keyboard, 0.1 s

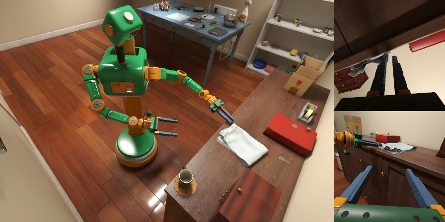R 80 724 563, 99 11 -6, -6 0 -100, 80. L 408 729 637, 62 20 -76, 78 -30 55, 13. Camera 1554, 3 72 69, 100 -5 0

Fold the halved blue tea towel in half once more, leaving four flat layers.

L> a2 r1 i3 e1 l3
